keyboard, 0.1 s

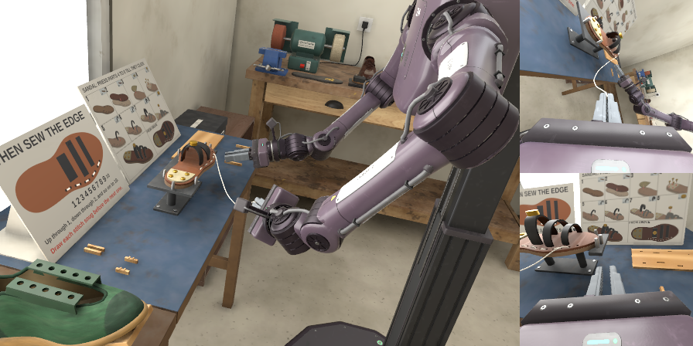R -14 566 1228, -96 29 1, 1 0 100, 12. L 69 496 847, -26 31 91, 37 -84 39, 1. Base. Camera 646, 6 44 89, 99 -14 0

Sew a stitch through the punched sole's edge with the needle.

L> a7 r3 w18 k4 x1
